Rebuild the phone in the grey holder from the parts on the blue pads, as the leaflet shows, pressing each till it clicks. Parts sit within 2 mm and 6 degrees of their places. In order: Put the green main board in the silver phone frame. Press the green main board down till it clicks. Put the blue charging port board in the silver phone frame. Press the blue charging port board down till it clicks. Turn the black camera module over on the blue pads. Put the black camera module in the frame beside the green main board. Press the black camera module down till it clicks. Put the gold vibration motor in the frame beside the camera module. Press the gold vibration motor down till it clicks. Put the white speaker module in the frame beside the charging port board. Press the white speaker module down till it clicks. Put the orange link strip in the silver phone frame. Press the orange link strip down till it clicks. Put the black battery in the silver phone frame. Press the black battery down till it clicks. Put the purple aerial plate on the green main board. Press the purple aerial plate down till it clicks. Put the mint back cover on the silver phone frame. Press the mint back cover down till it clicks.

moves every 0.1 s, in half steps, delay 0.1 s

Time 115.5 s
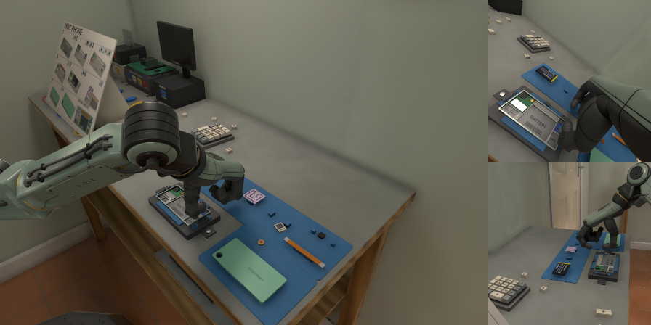C534 R480608372494600505566500575018t522530629i523583631m508552589r486548579e387582353

hold
hold
R494506505
R491512508
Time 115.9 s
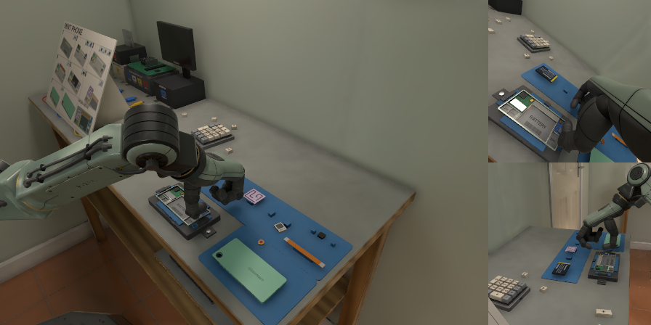C534 R480608373495600505566500575019t522530629i523583631m508552589r486548580e386582353

R494514507
R498514501
R498516499
R500518500
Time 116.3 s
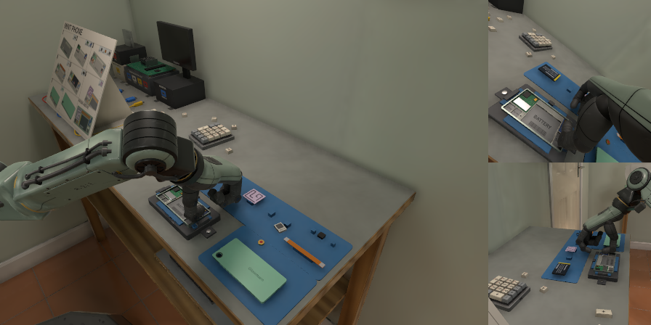C534 R479611373495600505566500575018t522530628i523583631m508552589r486548580e384582353

R500526500
R499532502
R499538502t499498503
R501540502
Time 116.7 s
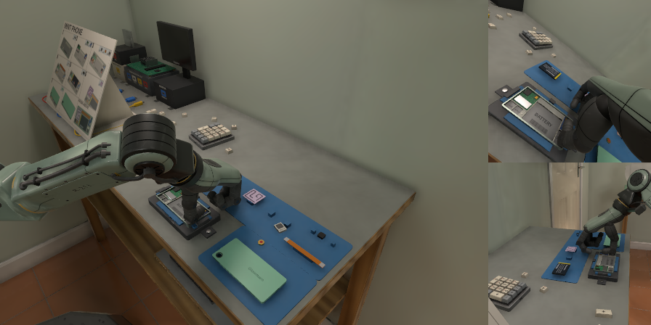C534 R479612373495600504567500575017t523532625i523583631m508552589r486548580e384582354

R501540504
Rt498496506
hold
Rt498495507
R503534505t498494508
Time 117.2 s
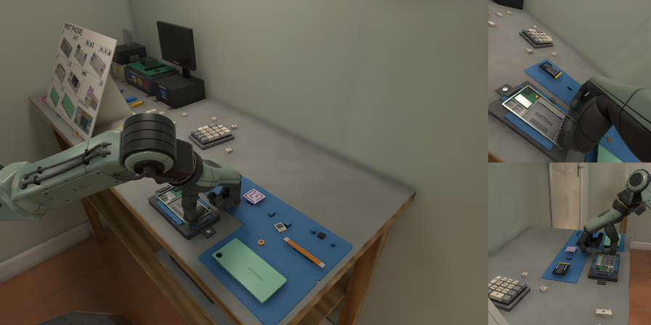C534 R479612373495600503567501574017t523532624i523583631m508552589r486548580e384582354

R503510505t497494508
R501486502t497494509
R500486500t498494507
R499492498
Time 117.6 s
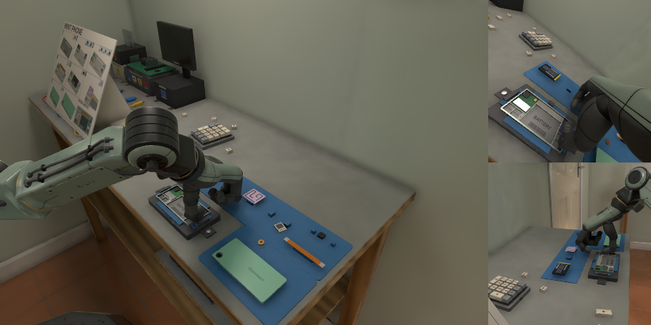C534 R479610374495600504566501575022t520527633i523583631m508552589r486548580e385582354

Rt501501499
Rt502502497
Rt502503496
R502498501t501503497
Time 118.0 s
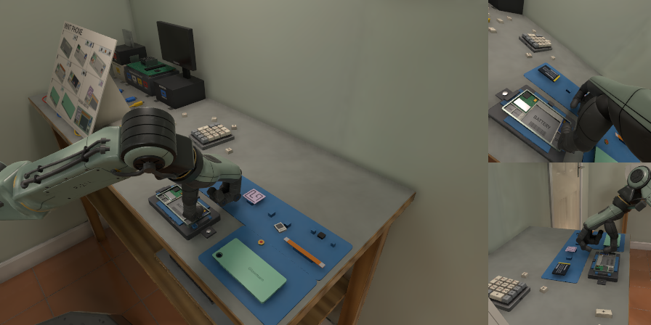C534 R479610373495600505566500575021t522528631i523583631m508552589r486548580e385582353

Re506512500
Rt500501499e509522498
Re511528499
Re515530498
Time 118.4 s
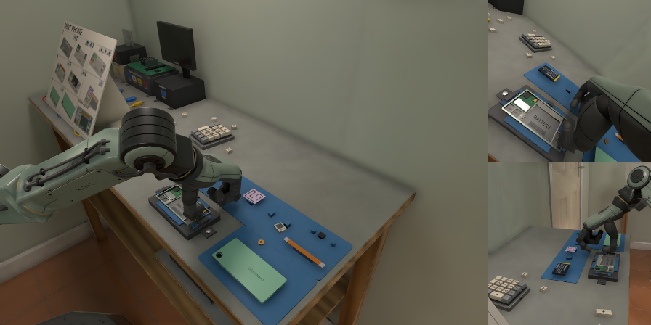C534 R479609373495600505566500575019t522530629i523583631m508552589r486548580e386586353

Re517534499
Re517534499
Re517534499
Re517530499
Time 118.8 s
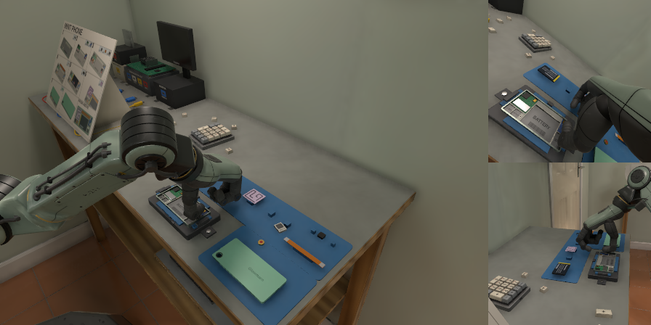C534 R479609373495600505566500575019t522530629i523583631m508552589r486548580e390593353

R500502500e517526499
Re513520500
hold
hold
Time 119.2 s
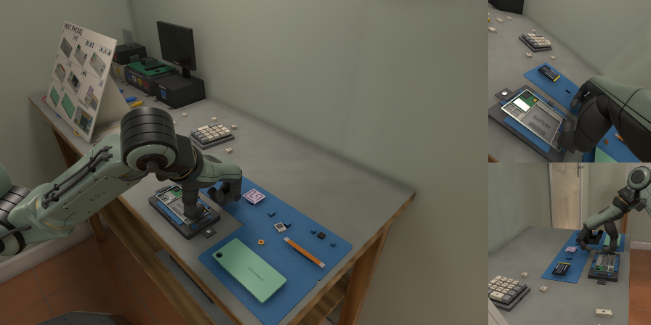C534 R479610373495600505566500575019t522530629i523583631m508552589r486548580e392598353

hold
hold
R509484496502502492500t500501500i500498500
R519468493503502484500t500505500i500495500
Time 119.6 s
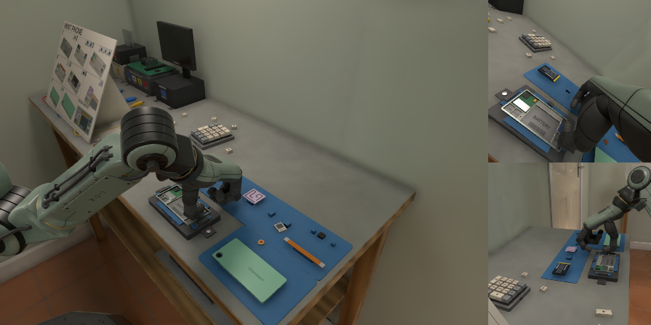C534 R480608373497600505567498574018t522530629i523583631m508552589r486548580e392597352

R526468489501502475500t500508500i500495500
R531478488501504467500t500504500i501495500
R533486487500504465500i501495500
R537488486498504464500i501495500
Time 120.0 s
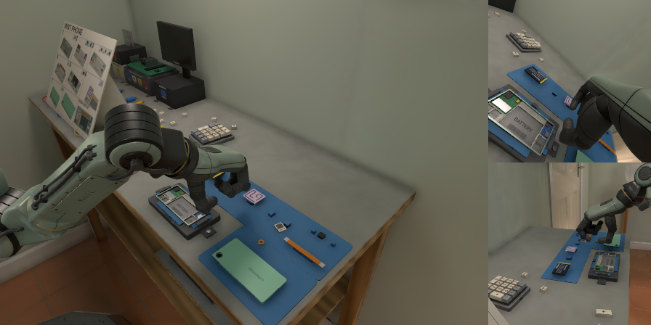C534 R487603371519598506566482573009t522536629i524576631m508552589r486548580e389598352

R551490482498506464500t500501500
R563492477497506468500t500503500
R579496473497506480500t500500499
R593498469500506494500t500503498i500496498m500500499r500500499
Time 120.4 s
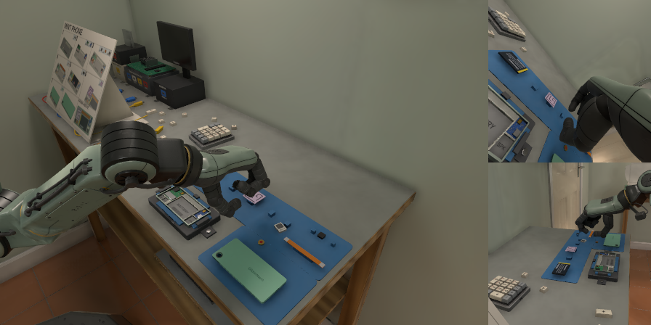C534 R502600366540592503564470571006t522537629i524573631m508552589r486548580e389598352

R595502467505504506500t500500499i499500500m500500501r501500500
R588504472510502515500t500499501i499500500m500500501r500500501
R569504477512502524500t500503500i500498499m500500499r500500499
R551504482514500531500t500500501i500501500m500501500r499500500
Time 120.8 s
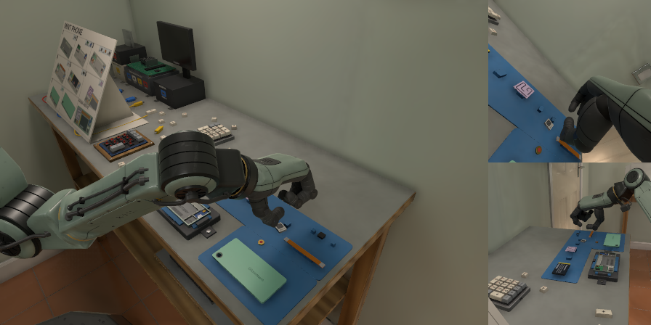C534 R520601360530595508569473568005t522538628i524572630m508552589r487548580e409591347

R539504487515498534500t500502500
R534504489516498532500m500500501r500500501
R531506488516498532500
R528508489516498532500
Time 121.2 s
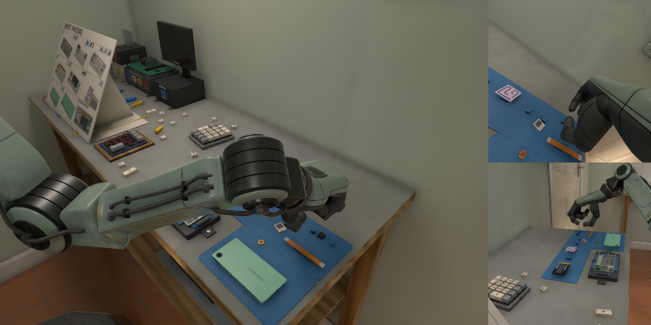C534 R526603358508598519573481566004t522539628i524573630m508553590r486548580e423584343

R526508489516498532500
R526508491516498530500
R523510492515500527500
R519512491512500524500
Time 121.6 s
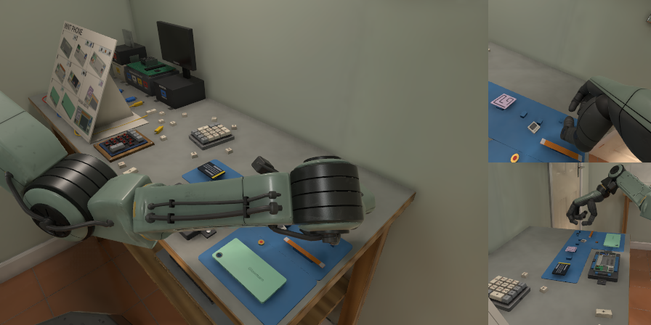C534 R532605356482593532575492566004t522539628i524573630m508552590r487548580e440568336

R517514492510500522500
R514516496508500517500
R509518496505500510500
R505512497503500505500
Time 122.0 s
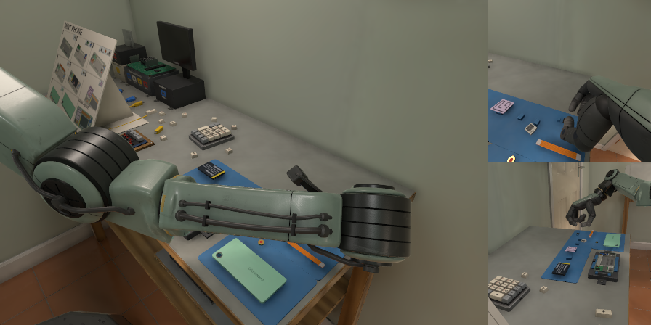C534 R534608355469587538575498566004t522539628i524573630m508552590r487548580e449557333

R502506499501500502500
R502502501
hold
R500500500500500500500
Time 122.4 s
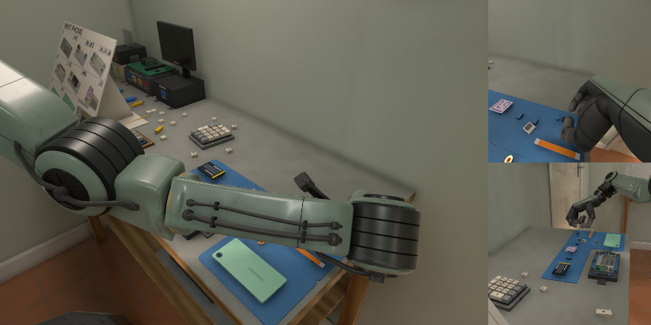C534 R535609355468587538575498566004t522539628i524573630m508552590r487548580e450555332

hold
R500500500
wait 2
R498508501
R497516503
R496520505
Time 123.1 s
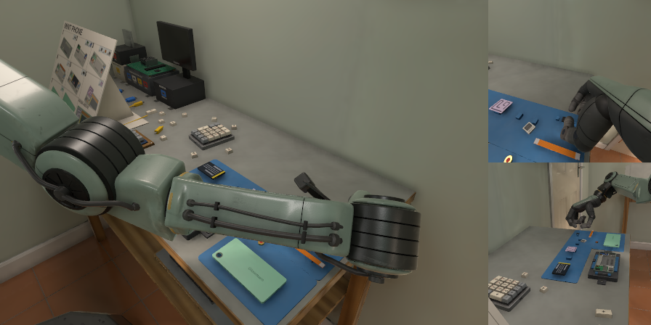C534 R534610355468587539575498566004t522539628i524573630m508552590r487548580e450555332

R499518504
R497516503
R497512503
R496510505
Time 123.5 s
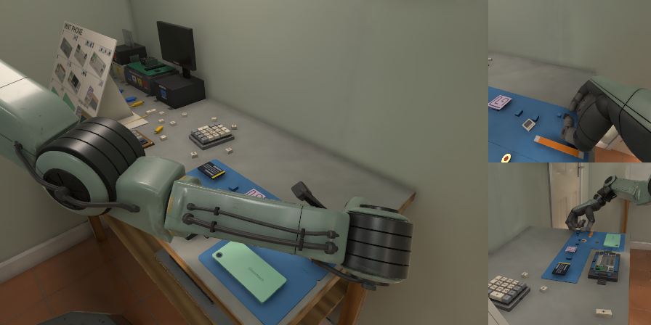C534 R534614356468587539575498566004t522539628i524573630m508552590r487548580e450555333

R497506503
R498504501
hold
hold
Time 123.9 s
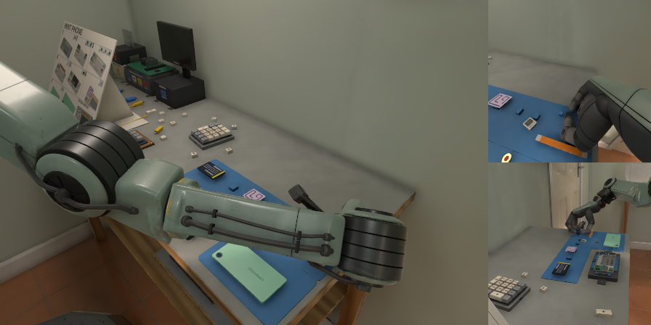C534 R533615356468587539575498566004t522540628i524573630m508552590r487548580e449557333

Rt500502500i500499500
Rt500505500i500495500
hold
Ri501495500
Rt500498500i500499500
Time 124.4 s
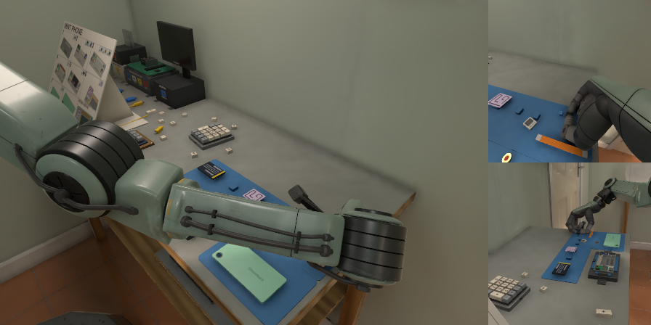C534 R533615356468587539575498566000t522543629i524570631m508552590r487548580e449557333

Rt500501499i500498498m500500499r500500499
R500500500t501503498i501496497m500500496r500500496
Rt501506497i501494497
Rm500500496r500500496
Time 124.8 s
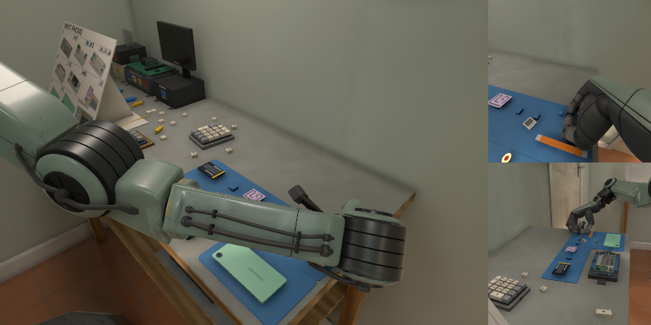C534 R533615356468587539575498566000t522542628i525569630m508552587r487548578e449556333

R500496500t501505498i501495498m500500496r500500497
R500492500t500503499i500497499m500500496r500500497
R501486498i500498499m500500496r500500497
R501482498r500501497
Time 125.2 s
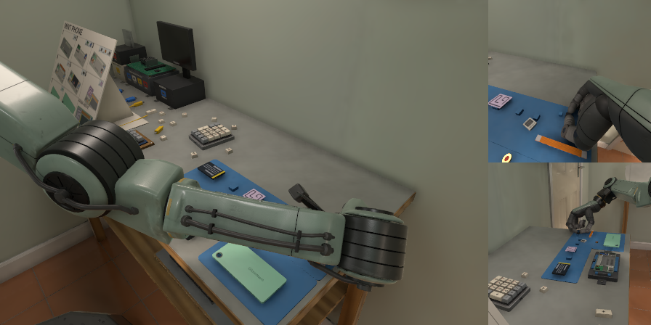C534 R533614356468587539575498566000t522542629i524568631m508553582r487548574e449557333

R502482499
R502486499r500501499
R501490498
R500494500
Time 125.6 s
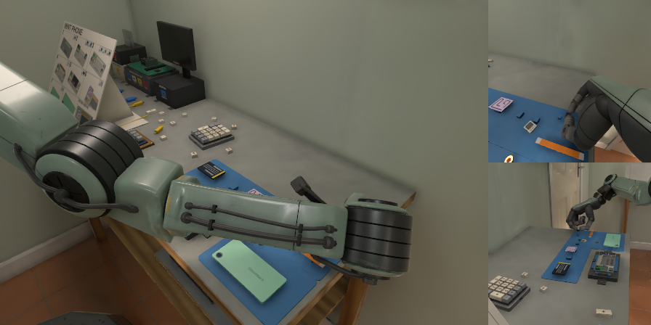C534 R534611356468587538575498566000t522543629i524569631m508553580r487550571e450556333

R500498500
hold
hold
R498500501492500493500
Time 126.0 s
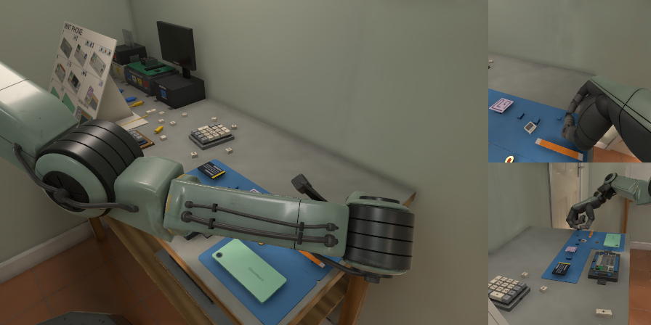C534 R534610356468587539575498566000t522543629i524569631m508553580r487550571e450556333

R498498501484502485500
R495498503479502479500i501497499r500500501
R495496503475502478500t501504498i501496498r500501500
R496498505474502476500m500501498r500501499
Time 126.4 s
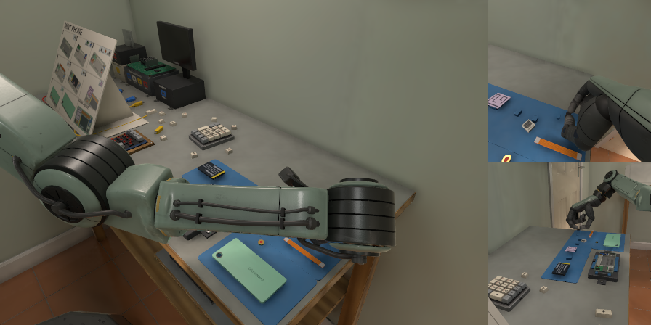C534 R534610355480594527576498565000t522543629i525569631m508553580r487550571e441568338

R496498505472502475500t501505498i501495498m500501497r500501497
R495500503472502475500t501506497i501495497r500501497
R496498505472502475500m500501498
R496500505471502477500i501494497
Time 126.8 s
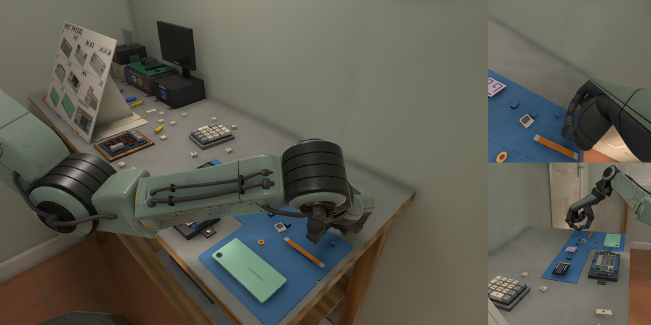C534 R534610355499600507577497564000t522543629i525568631m508554577r486551568e432577344

R496500505469502476500m500500499
R495502503470502475500
R494502505472502475500
R496502505471502477500t501506498i500495498m500500499r500500499
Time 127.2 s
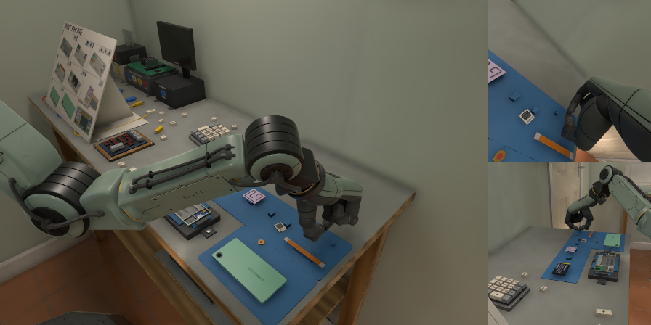C534 R534610355515598487577497564000t522543628i525568631m508554576r486551568e425583349

R497504503471502477500t501505498i500496498
R497504503470502475500m500500501
R496504505470502475500m500500501r500500501
R496504505470504475500t501506497i501495497
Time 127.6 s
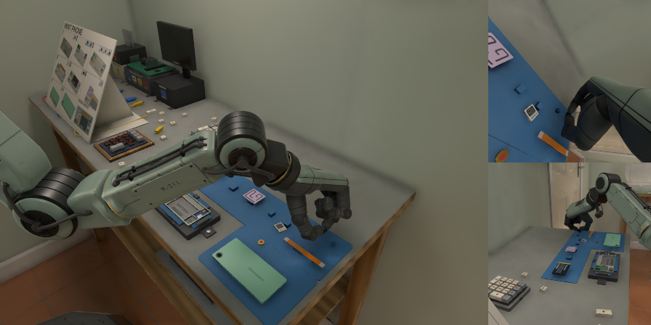C534 R534610355532589466577496563000t522543629i524568631m508554576r486551567e415589354

R496506505470504475500i501494497m500500499
R496506505469502476500r500500499
R497508503471502477500
R497508503477502481500
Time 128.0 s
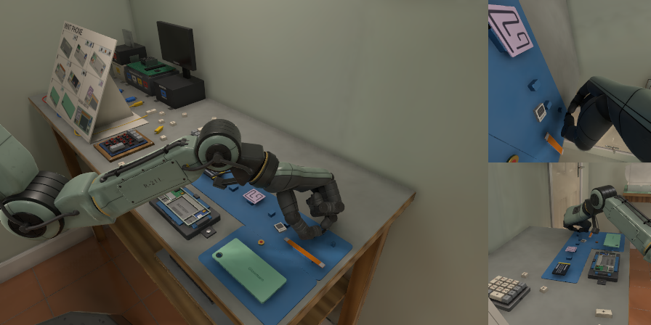C534 R534611355546571447578496562000t522543629i524568631m508554576r486551568e405594358

R497508503482502484500
R499506502488500490500t501505498i501496498
R498510499t500503499i500497499m500500501r500500501
R501508498m500499503r500499503
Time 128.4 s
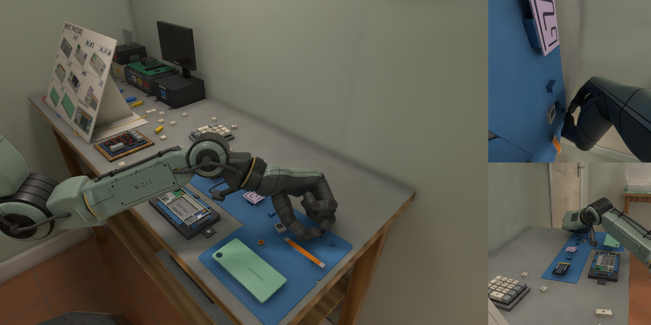C534 R534612355552558437579496562000t523543629i524568631m508554576r486551567e399596359

R501506498m500499504
R500504500r500499503
Ri500498499
Rt500501499i500499499m500500499r500500499
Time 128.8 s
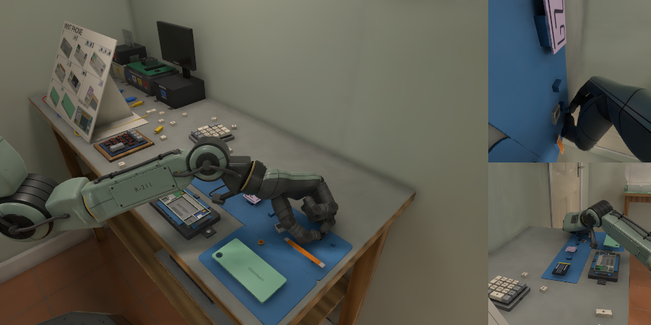C534 R534613355553557437578496562000t522543629i524568631m508553579r487550571e398596359

Rt500499500i500501500
hold
Rt500498500i500501500m500500499
Rt500496500i499505500m500500504r500499504
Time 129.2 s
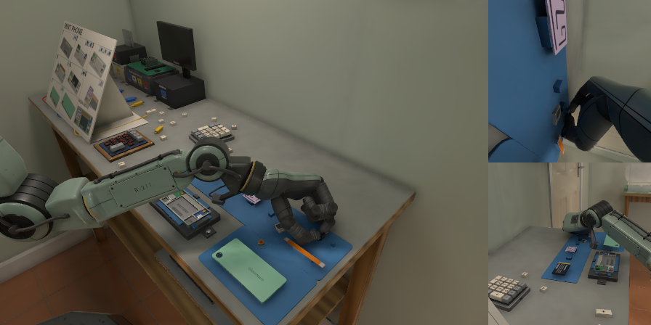C534 R534613355553557437578496562000t522542629i524569631m508553578r487550569e398596359

Rt500494500i499507499m500500507r500499507
Rt500496500m500499508r500499507
Rm499500506r500499506
Rm499500504
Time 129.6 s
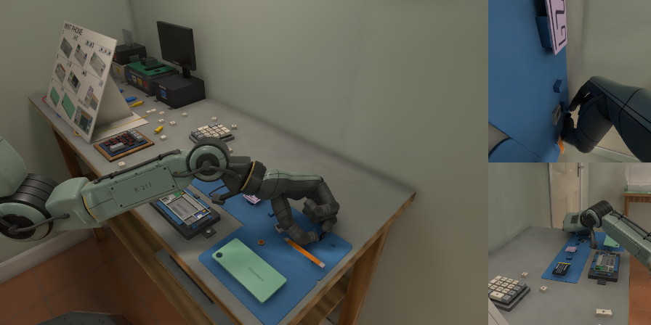C534 R534613355553557437578496562008t522537629i524576630m508552586r487549576e398596359

hold
R500496500m500500502r500500501
R500490500
R500486500
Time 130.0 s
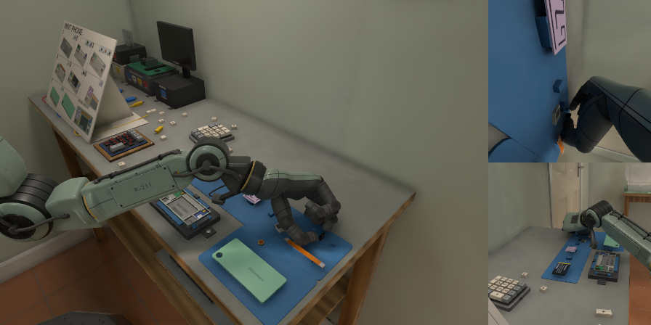C534 R534613355553557437578496562009t522536629i523577630m508552589r487548579e398596359

R500486500
R501490498508500507500
R501492496518500516500
R502492494525498522500
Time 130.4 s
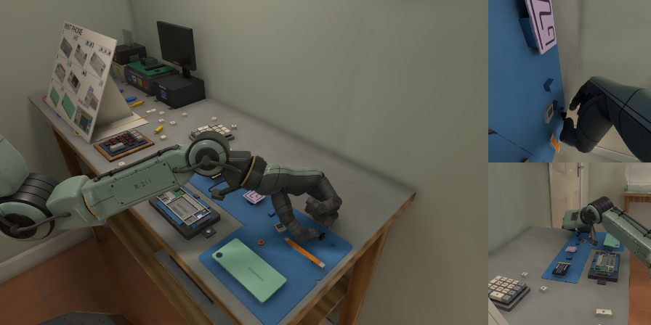C534 R534610355552560439578496562009t522536629i523577630m508552589r487548579e400595359

R502492494527498522500
R502494492529498523500
R503496490528498525500
R502496486528498525500
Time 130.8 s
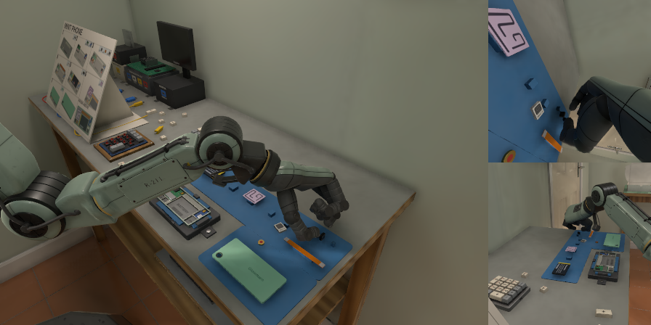C534 R534610354539580455578497562009t522536629i523577630m508552589r487548579e411591356

R501496484528498525500
R501498484528498525500
R500500485528498525500
R502500486528498525500
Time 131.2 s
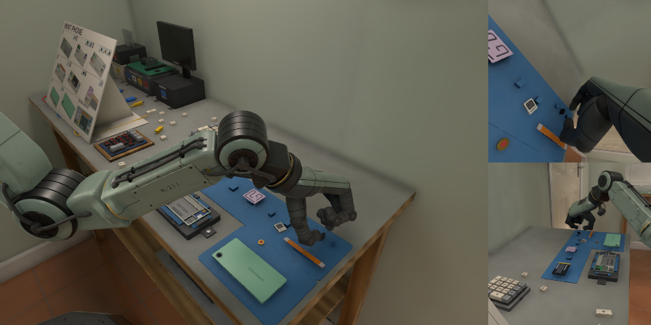C534 R533610352526592472578498563009t522536629i523577630m508552589r487548579e418587351

R502502486528498525500
R502502486528498525500
R501504488528498525500
R501504490522500519500
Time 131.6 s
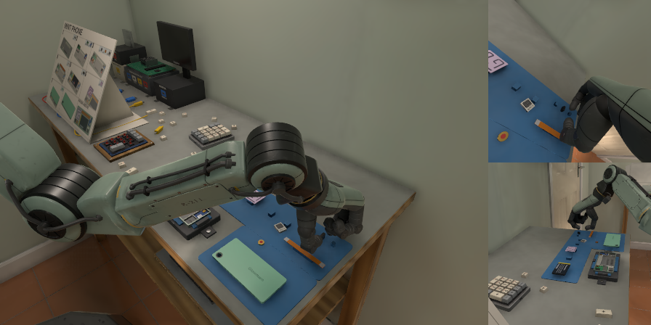C534 R533610350505600495577499564009t522536629i523577630m508552589r487548579e430579343

R502502494513500512500
R501502498508498507500
R500502500503498503500
R500500500501500502500
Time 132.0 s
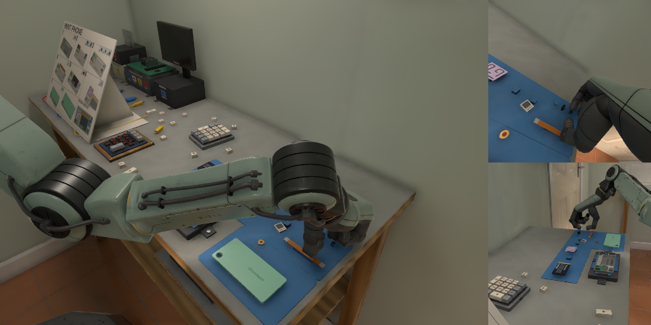C534 R533611349496600505576500565009t522536629i523577630m508552589r487548579e434576341

hold
hold
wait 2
R500506500
R500510500
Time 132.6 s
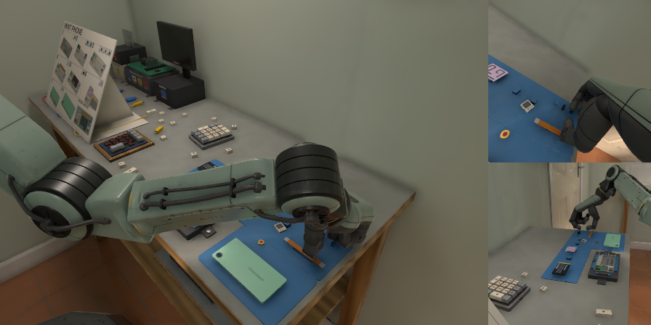C534 R533611349495600505576500565009t522536629i523577630m508552589r487548579e434575341

R498512499
R498508501
R497504503
R496500505
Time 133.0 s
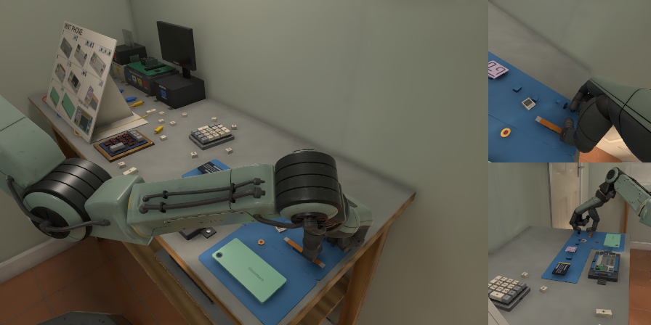C534 R532614349495600505576500565009t522536629i523577630m508552589r487548579e433576341

R494500507
R494500507
R494500507
R494500507
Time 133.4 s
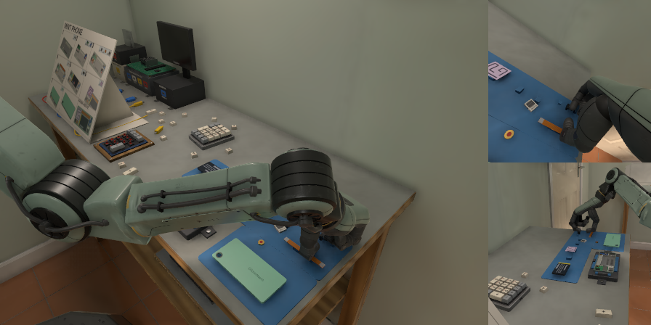C534 R531614350496600505576500565009t522536629i523577630m508552589r487548579e432577342

R494496505
R499492504t500501500i500498500
R506488508502500499500t500500499i500499500
R511488514503500497500t501503499i501497499m500500499r500500499
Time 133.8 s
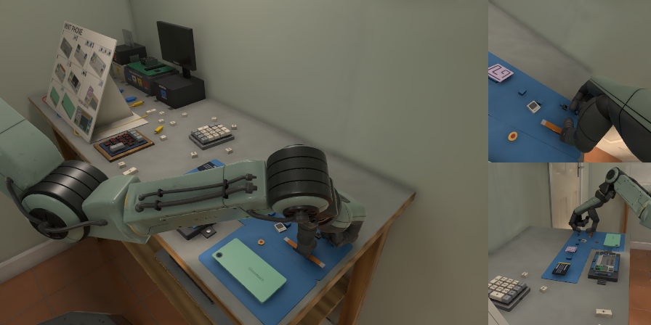C534 R531613352496600505576500565008t522537629i524576631m508552589r487548579e432577342

R513494514t500501500i500499500m500501500r500500501
R509498511502500499500t500499500
R506500508t500501500i500498500m500501500r500500499
R503500505501500498500t501504498i501496498m500500496r500500496
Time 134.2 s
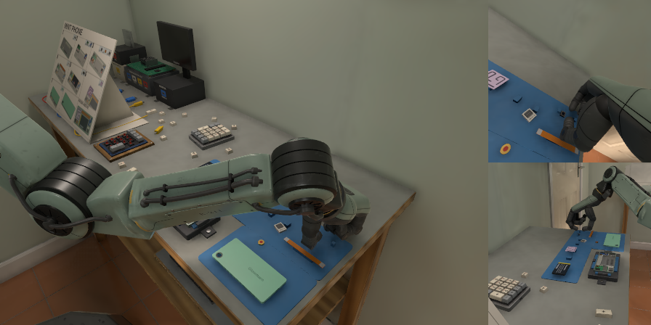C534 R533611354497600508576497565007t522537628i524575631m508553589r487548580e433576343

Rt500502500i500499500m500500501r500501500
Rt500499500i500499500m500500501r500500501
R500500500t500501500i500498500m500499500r500500501
Rt500498501i500501501m500500501r500500501
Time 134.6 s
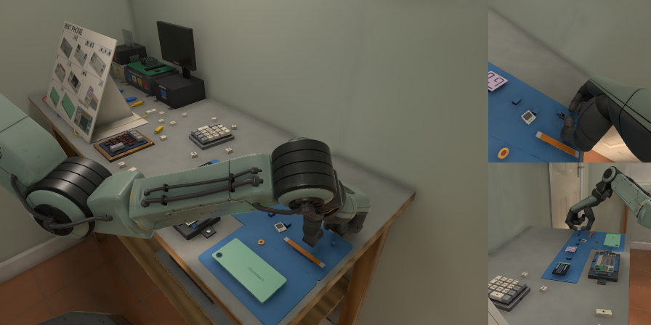C534 R533611355498600507576497565003t522540628i524571630m508552588r487549579e433577343

Rt500501501i500501501r500500501
Rt500500501
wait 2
R496506505
R490512512
R491516510
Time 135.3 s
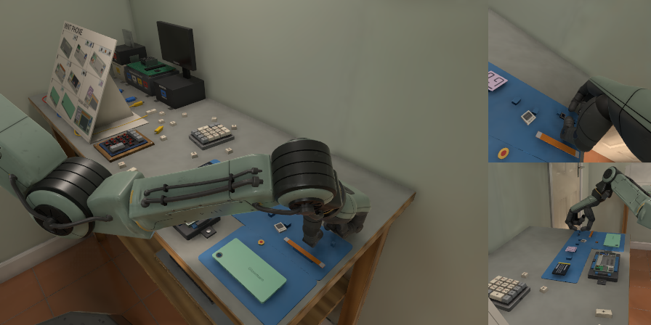C534 R533612356498600508576497565004t523540629i524573631m508552589r487549580e432578343

R497514503
R500510500
R500508500
hold
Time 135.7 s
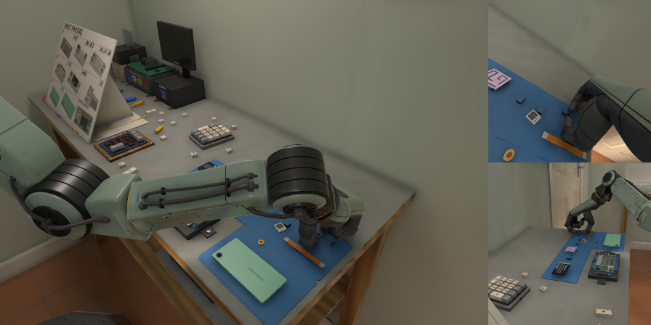C534 R532615356498600507576497565004t523540629i524573631m508552589r487549580e431578344

hold
Rt500502500i500498500
Rt499505500i500495500
Ri500495500
